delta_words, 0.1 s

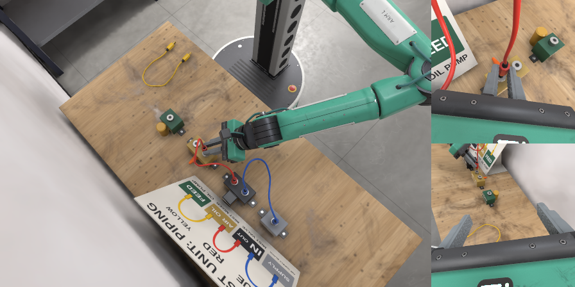R -289 616 671, 10 48 -87, -87 -39 -31, 110. L -80 839 271, -78 62 -1, -1 0 100, 15. Base. Camera 1797, -6 94 32, 100 7 0

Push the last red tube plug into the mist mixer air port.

R right 0 tipaway 0 L down 7 tipaway 0 close 15 B500500500
